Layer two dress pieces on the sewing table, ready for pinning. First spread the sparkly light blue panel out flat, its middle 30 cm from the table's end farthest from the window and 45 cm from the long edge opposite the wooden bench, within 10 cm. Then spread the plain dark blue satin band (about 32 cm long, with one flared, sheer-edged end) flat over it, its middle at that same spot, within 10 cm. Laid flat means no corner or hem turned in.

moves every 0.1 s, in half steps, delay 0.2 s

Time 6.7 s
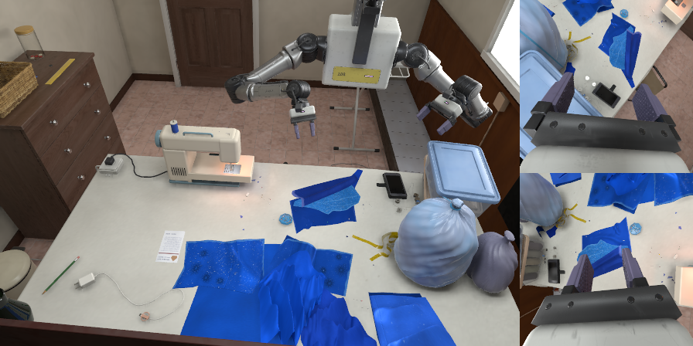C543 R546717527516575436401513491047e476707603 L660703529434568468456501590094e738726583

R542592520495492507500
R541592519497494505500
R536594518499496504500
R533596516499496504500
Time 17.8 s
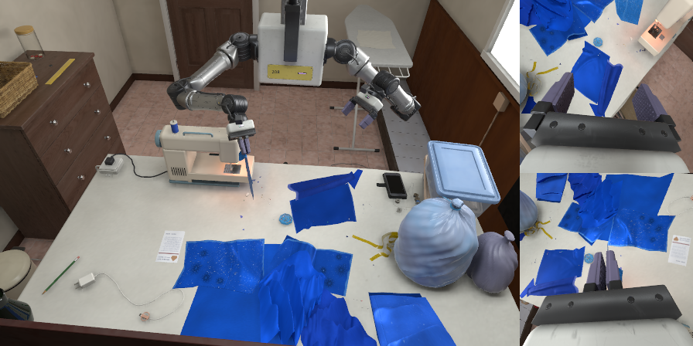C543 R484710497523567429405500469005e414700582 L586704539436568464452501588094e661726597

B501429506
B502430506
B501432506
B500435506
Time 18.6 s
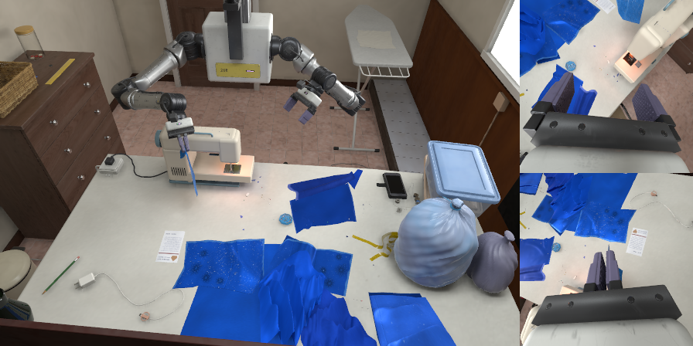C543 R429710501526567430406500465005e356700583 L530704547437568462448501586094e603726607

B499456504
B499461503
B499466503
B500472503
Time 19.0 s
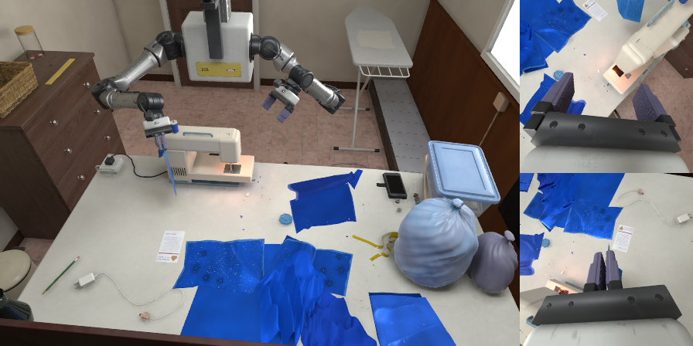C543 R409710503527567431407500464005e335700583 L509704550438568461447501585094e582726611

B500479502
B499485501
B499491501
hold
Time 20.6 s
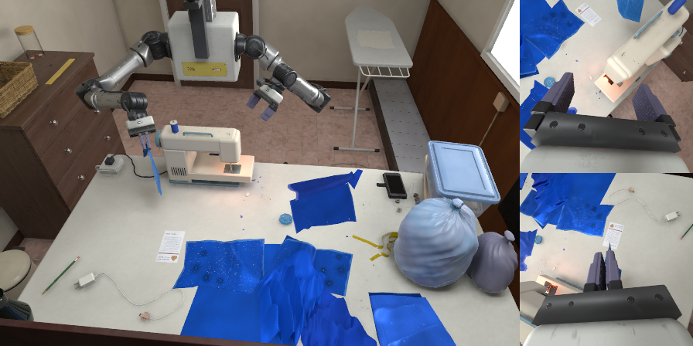C543 R396710504528567431407500463005e321700584 L496703552438568460446501584094e567726614

R520524461502514501500
R531536441503522500500
R533544428503528500500
R523556428503528502500
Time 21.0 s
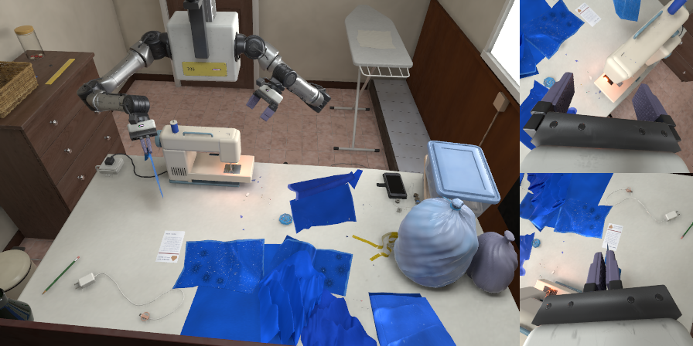C543 R398713499524568430406500467005e325701581 L496704552438568460446501584094e567726614

R506562436503526502500
R472568460500518500500
R443570484
R425570499500504500500
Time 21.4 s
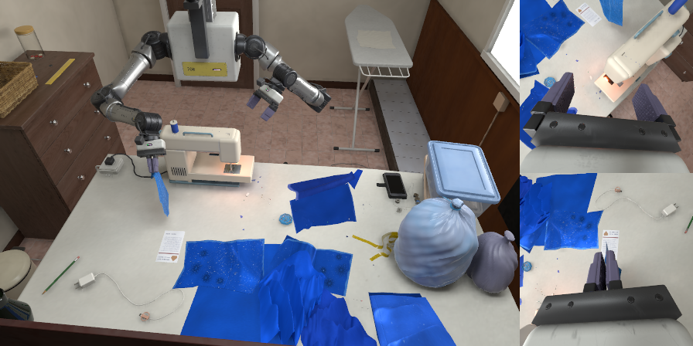C543 R403725484510570429401500487005e341705574 L496703552438568460446501584094e567726614

R426566502500504500500
R427566500497504500500
R428566501
R426566502
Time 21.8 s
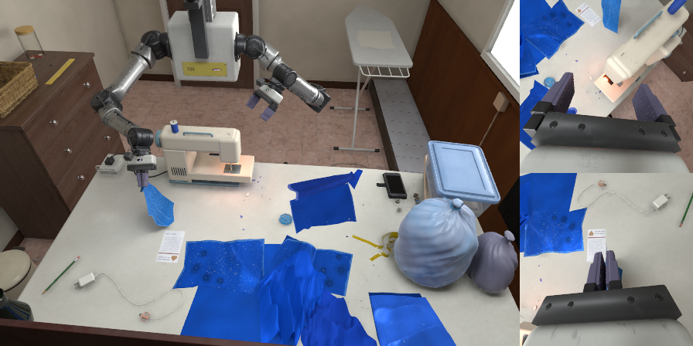C543 R389739482506569428400500491005e335711579 L496703552438568460446501584094e567726614

R426566502500502500500
R426566502500504500500
R427566503
R427566503497502500500
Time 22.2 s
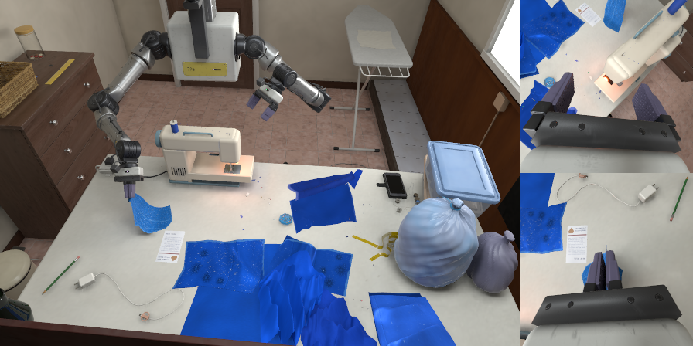C543 R373754482505568427400500493005e328716585 L496703552438568460446501584094e567726614

R427566503497502500500
R427564503498504499500
R428566501
R428566501500502500500
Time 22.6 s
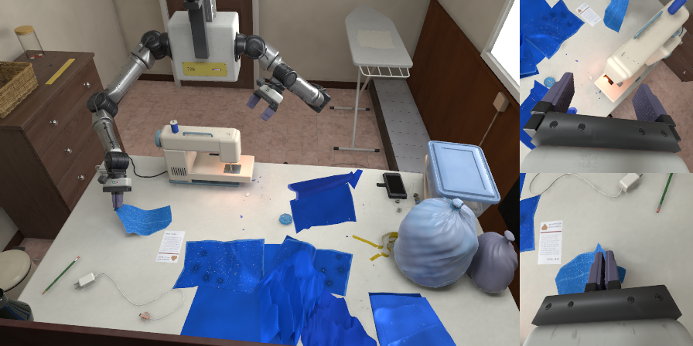C543 R357769483504568426400500495002e324720590 L496703552438568460446501584094e567726614

R430564502500502500500
R441554500499502502500
R454544499499502502500
R471538499500502500500
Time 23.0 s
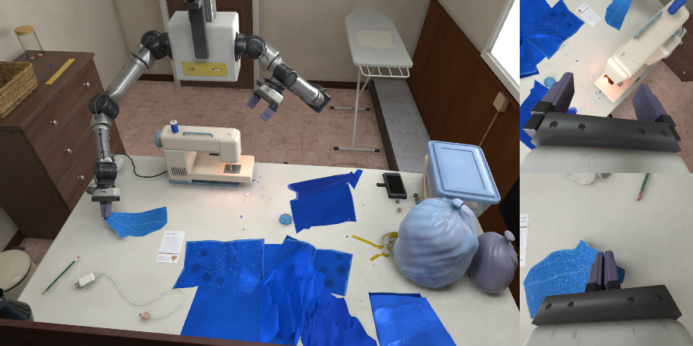C543 R341783483503567426400500497002e325723592 L496703552438568460446501584094e567726614

R483534500
R490532500
R490528500
R496516499
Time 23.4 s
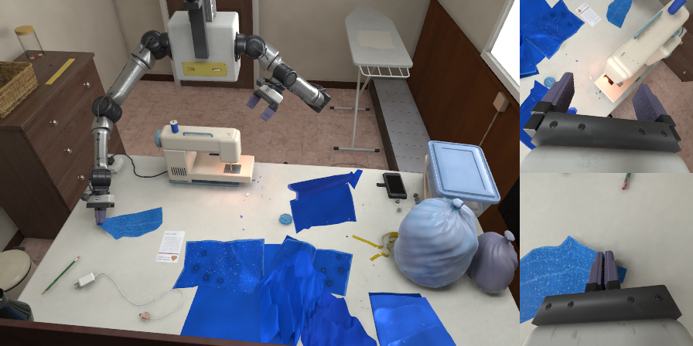C543 R334792483502567426400500498002e328725590 L496703552438568460446501584094e567726614

hold
hold
R499504502500500500540
R499504502500500500540
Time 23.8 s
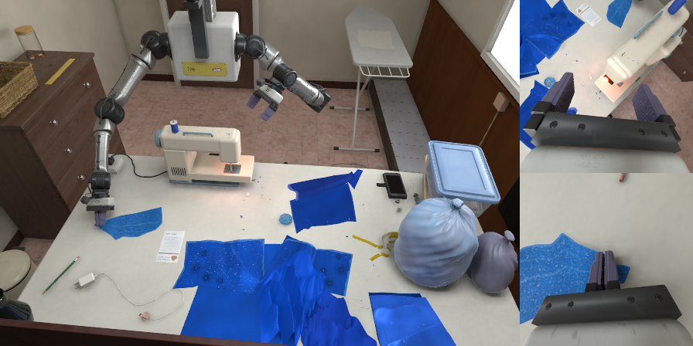C543 R333795483502567426400500498002e331726589 L496703552438568460446501584094e567726614

R499504502500502500540
R499504502500502500540
R500504503502500501540
R502504501502500501540
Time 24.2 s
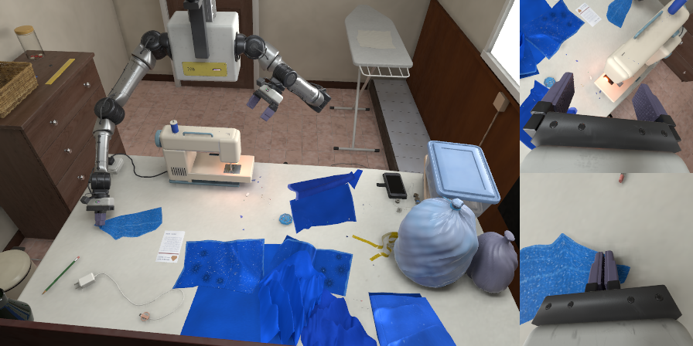C543 R333795483501566425400500498006e331726589 L496703552438568460446501584094e567726614

R502504501500500500537
R503504502
hold
hold
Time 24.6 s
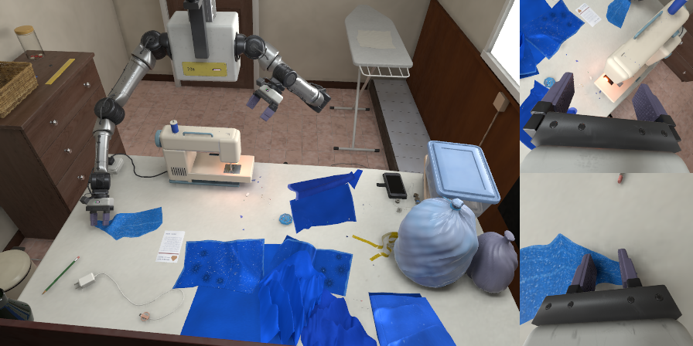C543 R332795483501566425400500498041e331726589 L496703552438568460446501584094e567726614

hold
hold
R503500502
R503482502
R502456501
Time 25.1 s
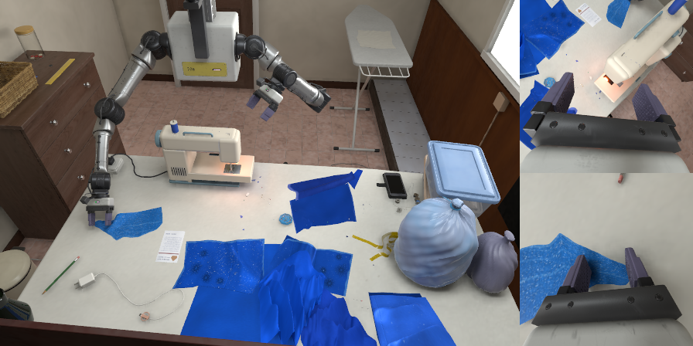C543 R332795483501566425400500498056e331726589 L496703552438568460446501584094e567726614

R499426502
R499406502500500500496
R503400507
R508400513503498500492
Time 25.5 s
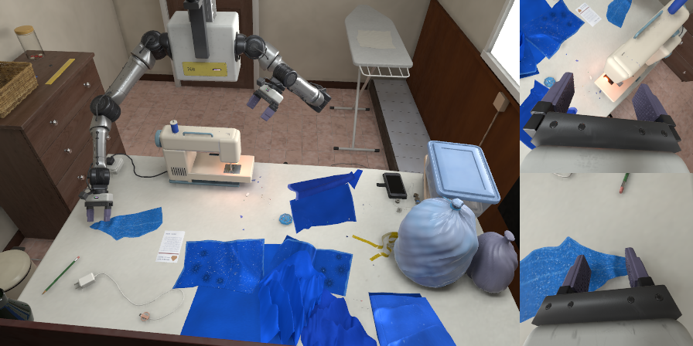C543 R333787483501567425400500498056e324723592 L496703552438568460446501584094e567726614

R510402517
R511402520500498500489
R511402520
R511400520501500498496
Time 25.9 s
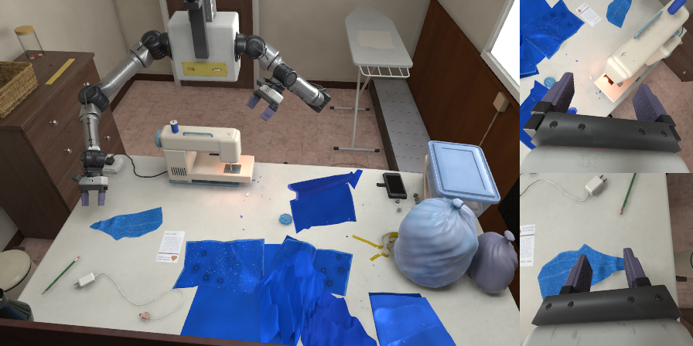C543 R334764486502567426400500498048e313713597 L496703552438568460446501584094e567726614

R512400518
R512402518503498500497
R511406520
R509412519
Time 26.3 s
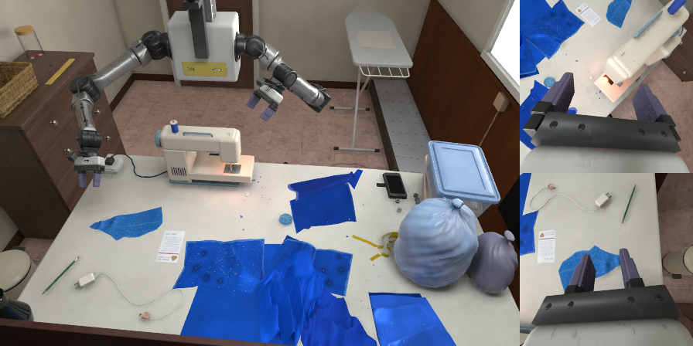C543 R337742490502567426400500498041e306704600 L496703552438568460446501584094e567726614

R508432513
R504454508
R503478502
R502494501500500500497
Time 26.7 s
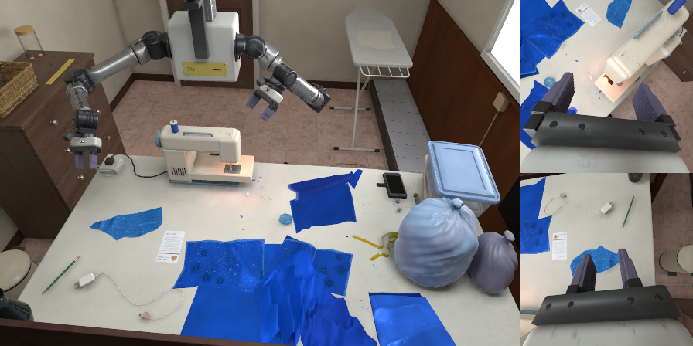C543 R338724494502568427400500497038e302696602 L496703552438568460446501584094e567726614

R500500500500500500497
R500500500500500500497
hold
hold
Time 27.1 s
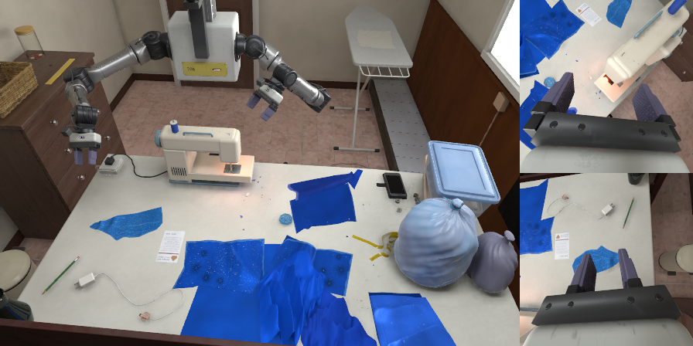C543 R339721495502568427400500497038e302695602 L496703552438568460446501584094e567726614

hold
B500502500
B500505500
B501511501
B501518501
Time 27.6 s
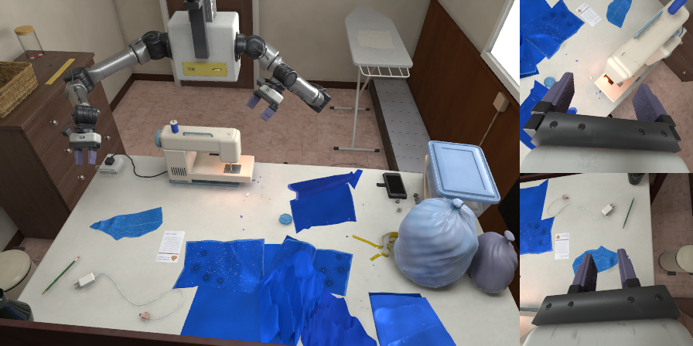C543 R339721495502568427400500497035e303695602 L496703552438568460446501584094e567726614

B500524501
B501529502
R502502501 B502534502
B501539502
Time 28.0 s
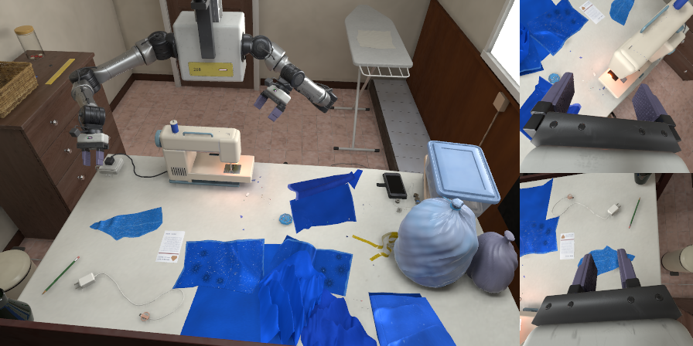C543 R348721494503568427400500496035e310695601 L505703551438568460446501584094e575726614

B501545502
B502549503
B503553503
B503557503
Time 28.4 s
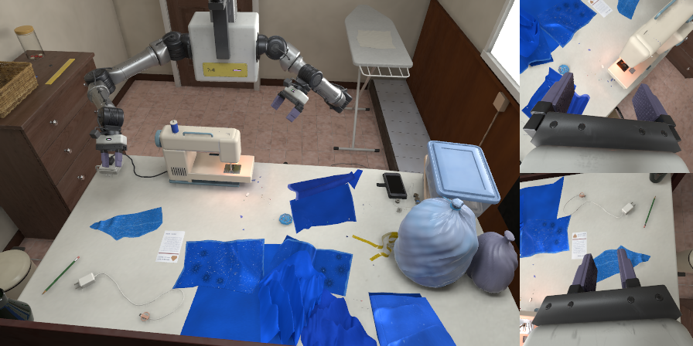C543 R367721491503568427400500496035e327695598 L524704550439568460446501584094e592726613

B502561503
B503564504
B504566504
B504569504
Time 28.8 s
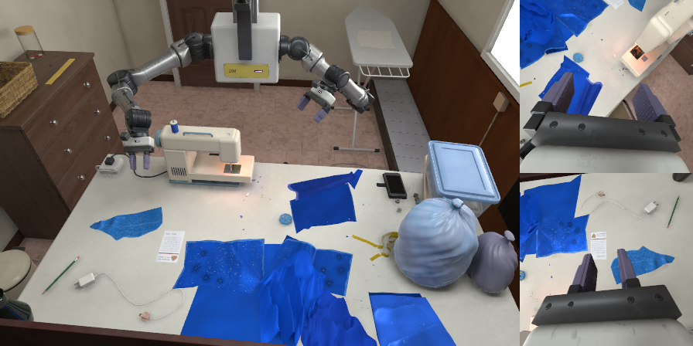C543 R395721488504568427400500495035e352695595 L550703548439568459445501583094e617726612

B504571504
B504572504
B504572504
B505572504
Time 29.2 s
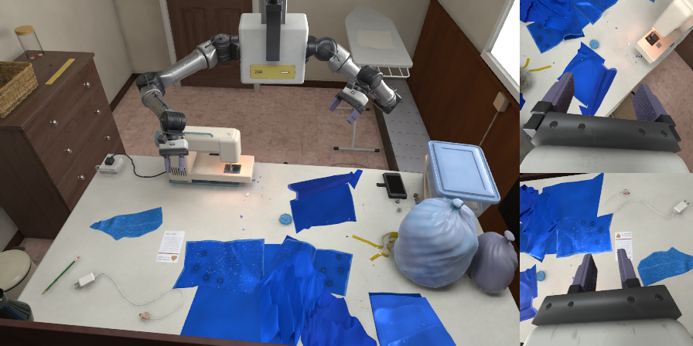C543 R427721484505568427400500493035e383695590 L582703546440568458444501583094e648726611

B505572504
B505572504
B506570504
B505569504
